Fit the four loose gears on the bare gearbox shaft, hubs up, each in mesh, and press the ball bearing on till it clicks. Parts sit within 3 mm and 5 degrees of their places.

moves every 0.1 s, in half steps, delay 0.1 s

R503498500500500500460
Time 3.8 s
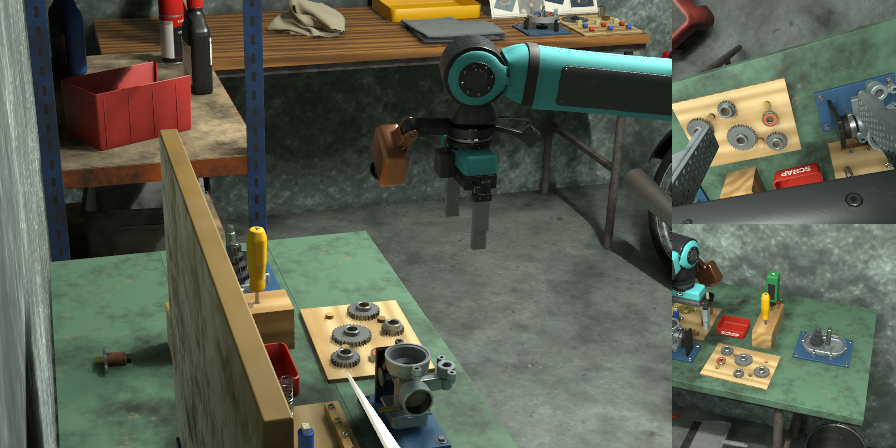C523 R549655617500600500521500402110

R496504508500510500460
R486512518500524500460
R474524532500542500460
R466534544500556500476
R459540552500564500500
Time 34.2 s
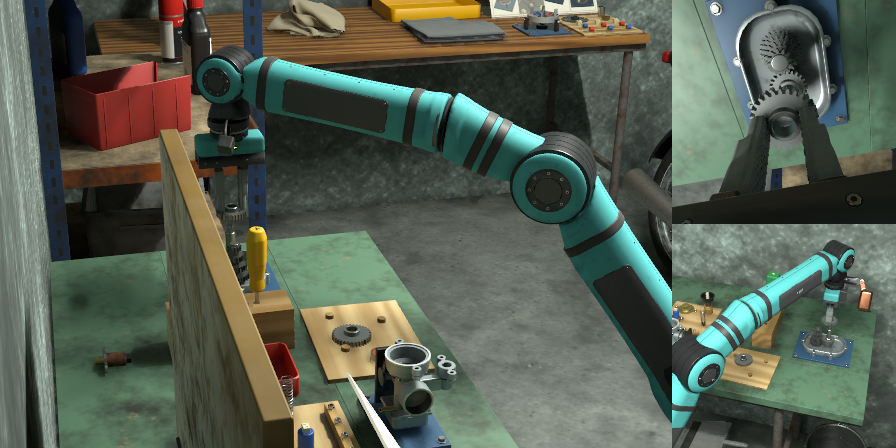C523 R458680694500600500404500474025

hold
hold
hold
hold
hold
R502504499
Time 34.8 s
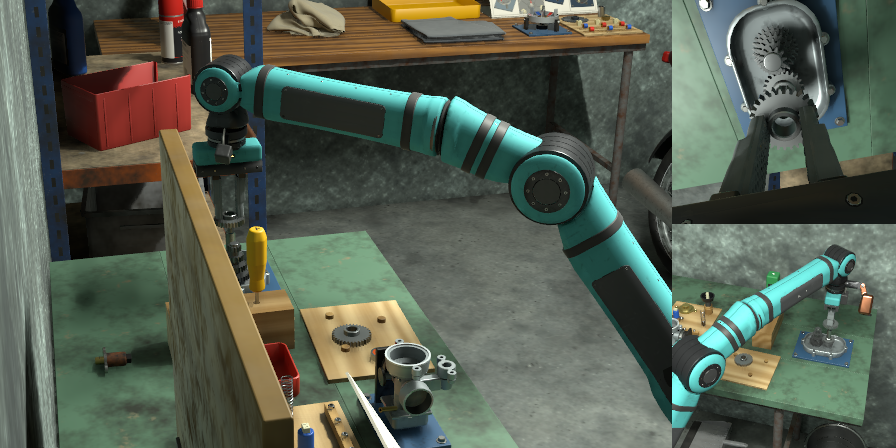C523 R457683694500600500403500474025

R502514499500502500500
R503520498
R503520498
R503520498
R502522499
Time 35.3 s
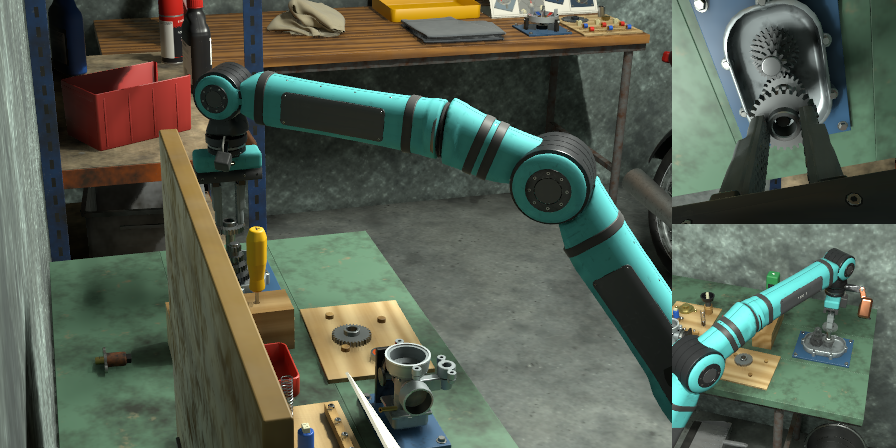C523 R457686694500600500403500475025

R502524499
R502528499
R502528499
R502526499
R502522499
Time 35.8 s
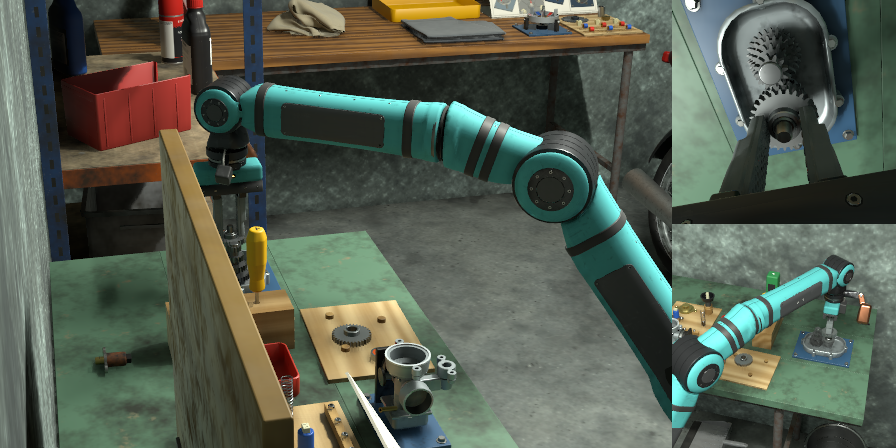C523 R457692694500600500403500475025

R502518499
R502510499
hold
hold
hold
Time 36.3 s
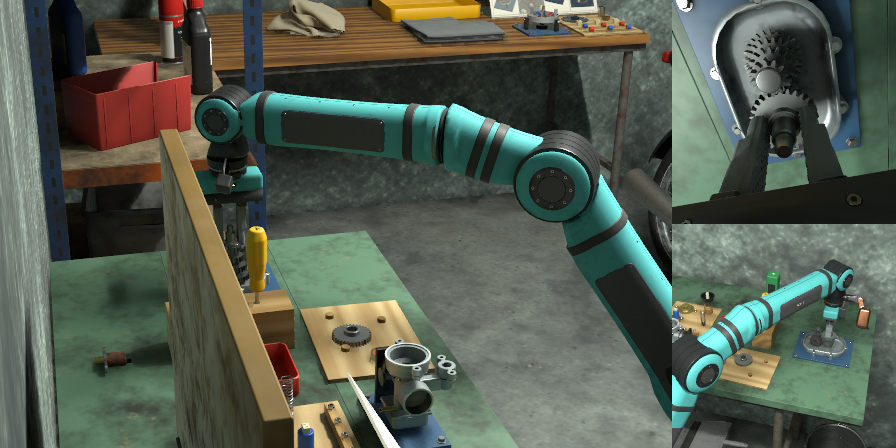C523 R457696694500600500403500475025

R502498499500500500517
hold
hold
R503496498
R503492498
R503476498
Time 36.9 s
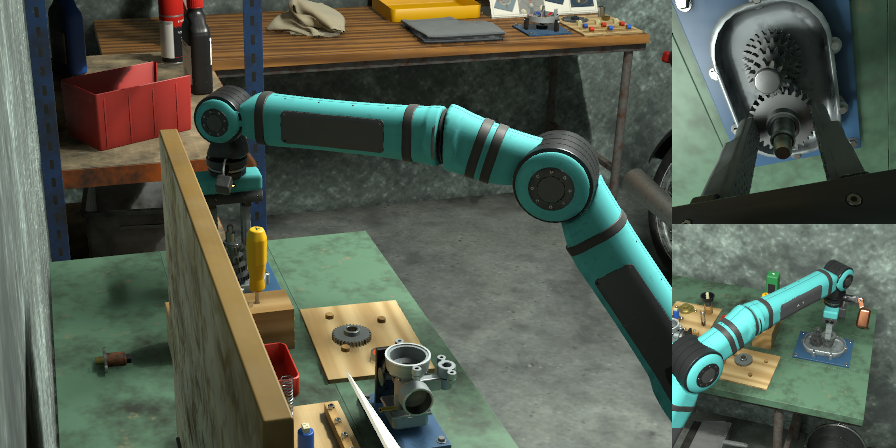C523 R457696694500600500403500475042

R503452498
R505418496
R510392490
R528390471
R551406448
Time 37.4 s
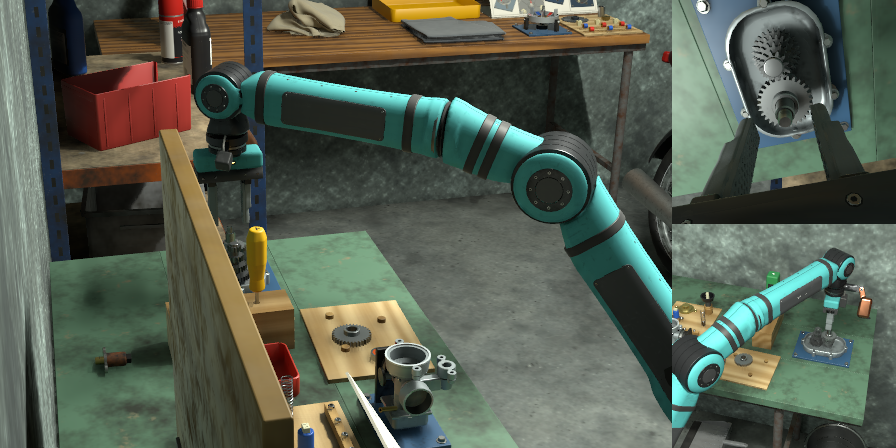C523 R458683694500600500403500475042

R574440423
R591472405
R599498396
R603508394
R604512393
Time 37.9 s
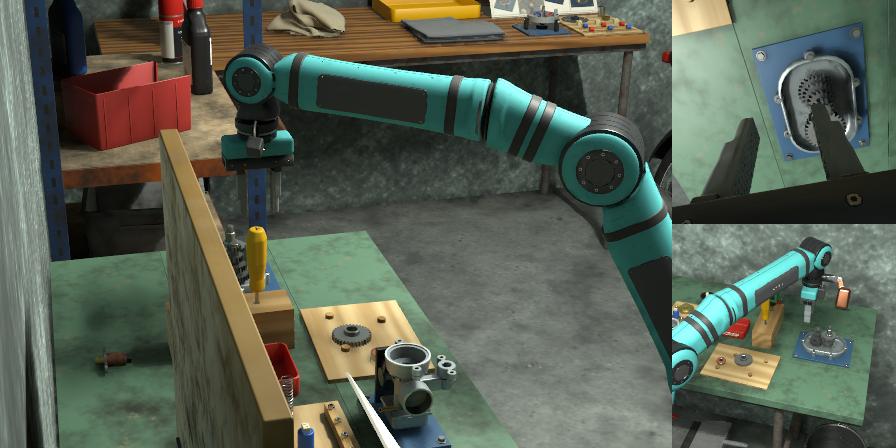C523 R473675678500600500403500475042

R606514391
R606518391
R604522393
R602530397
R597542400
